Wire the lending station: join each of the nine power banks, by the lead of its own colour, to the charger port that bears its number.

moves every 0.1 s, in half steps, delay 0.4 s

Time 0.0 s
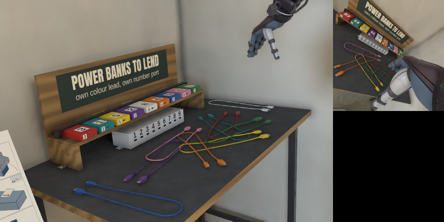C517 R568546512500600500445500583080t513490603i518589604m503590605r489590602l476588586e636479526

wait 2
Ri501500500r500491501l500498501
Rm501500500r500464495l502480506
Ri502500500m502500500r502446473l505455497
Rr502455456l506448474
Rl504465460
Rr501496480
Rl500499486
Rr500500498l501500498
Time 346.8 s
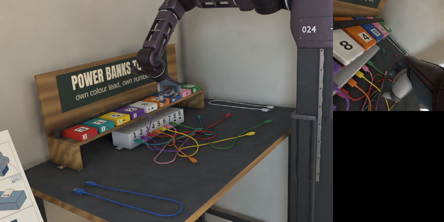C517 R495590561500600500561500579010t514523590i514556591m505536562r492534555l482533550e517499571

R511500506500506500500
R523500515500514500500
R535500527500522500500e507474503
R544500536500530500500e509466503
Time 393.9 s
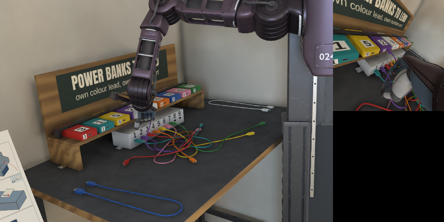C517 R470600530476596516525490596010t514523590i515556592m506537563r492534556l482533550e502506527

R494490489497464494500
R492490489497464494500
R492492489499464492500
R493492491499464492500
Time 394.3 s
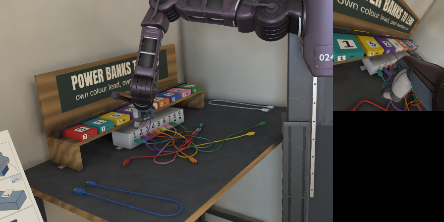C517 R469599529477597511508491599010t514523590i515556592m506537563r492534556l482533550e503503527

R492490489499464494500
R494490489499464494500
R494490489501464494500
R492490489501464492500
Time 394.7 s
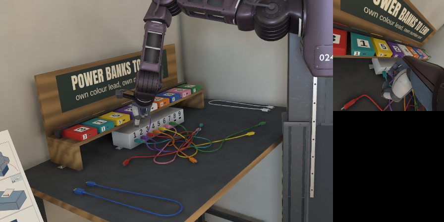C517 R467597527480598504481492598010t514523590i515556592m506537563r492534556l482533550e504499528

R490490489501464492500
R492490489501464494500
R492490489501464494500
R492490489503464493500
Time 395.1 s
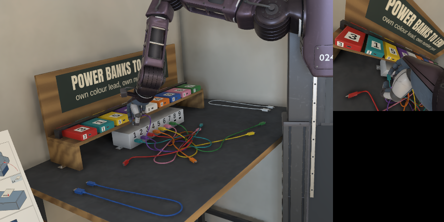C517 R466595524485599499455494589010t514523590i515556592m506537563r492534556l482533550e506495529

R492490489503466493500e507492507
R494490487503464493500e510496515
R492492487503464495500
R492492489505464495500
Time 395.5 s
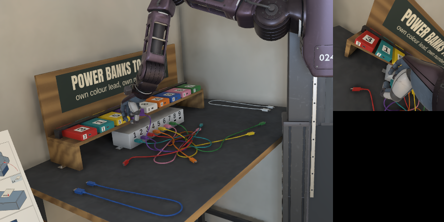C517 R464593522491600496433497574010t514523590i515556592m506537563r492534556l482533550e508492530

R492500489505466493500
R494530489503470495500
R497564490502476498500
R497584494502486500500
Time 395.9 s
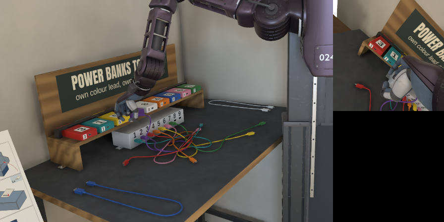C517 R462592520496600498416498554010t514523590i515556592m506537563r492534556l482533550e510490531

R499584496
R501564496500500500500
R504540497
R504518499
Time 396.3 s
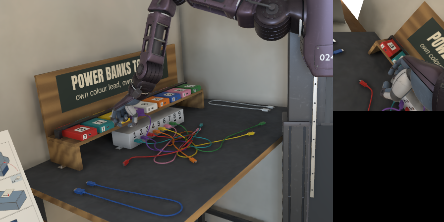C517 R460601519500600500407500535010t514523590i515556592m506537563r492534556l482533550e505499530

hold
hold
hold
R505506491503502506500t500501499i500498499
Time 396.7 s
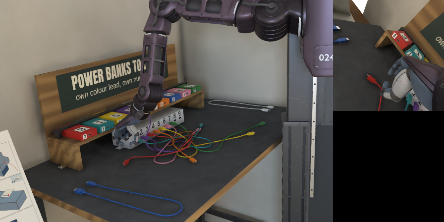C517 R460613518500600500406500535010t514523590i515556592m506537563r492534556l482533550e502507527

R507514483506504511500t501504498i501496498m500500498r500500499l500500499
R510522474507504517500t500501500i500499500m499500500r499500500l501500500
R510526472507504519500t500503499i500497499m500500499r500500499l500500499
R509526478504504514500t500505499i500495499m500500497r500500497l501501498
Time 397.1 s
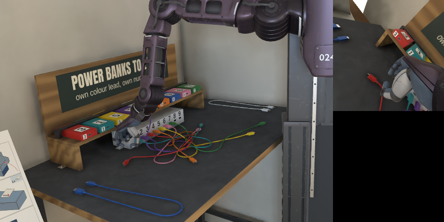C517 R461614518499600501407498535010t514523590i515556592m506537563r492534556l482533550e502508527

R506526489t501507498i501494497m500500497l501500498
R504522497t500498501i500500501m500500501r500500501l500500501
R500514500t500500501i500499500m500500502r500500501l500500501
R500508500t500496502i500501502m500500503r500500502l500500502
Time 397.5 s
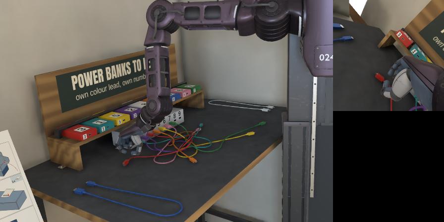C517 R462619513487599505408487538005t514527589i515552590m505537561r492534554l482533549e499516522

R498504500t500501500i500497500m500500501r500501500l500501500
R494500501i500500501m500500501r500500501l500500501
R492498503t500500501i500501501
R492498503
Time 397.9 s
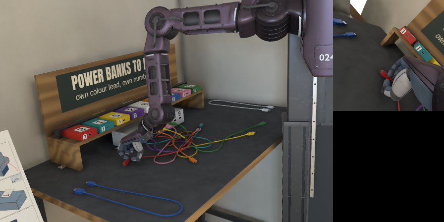C517 R462623513487599505409486538002t515528590i515550590m505537561r492534554l482533549e498519520

R490500503
R490502503
R492504503
R494504503
